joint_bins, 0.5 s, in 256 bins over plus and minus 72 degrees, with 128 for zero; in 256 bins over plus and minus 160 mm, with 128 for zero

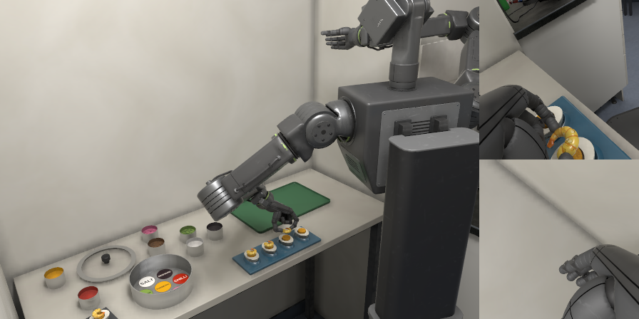R joints 129 37 -98 125 -136 62 10, 502 17 655, 51 86 -2, 83 -50 -25, 81, tips 13 -10 103, 18 89 104, 3 90 105, -11 90 102, -24 88 86. L joints 2 56 -35 104 90 -64 -57, 297 222 60, -31 -6 -95, -19 98 0, 14, tips 14 -20 91, 15 -57 92, 5 -37 54, -8 -33 50, -18 -33 45. Torso joints 901. Base. Camera -883 573 871, 90 -16 -40, -20 -98 -6

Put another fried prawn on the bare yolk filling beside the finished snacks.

128 128 128 128 128 128 128 255 128 128 128 128 128 128 128 128 128 128 128 128 128 128 128 126 125 128 123 128 132 117 1 128 128 128 128 128 128 128 128 128 128 128 128 128 128 128 128 128 128 128
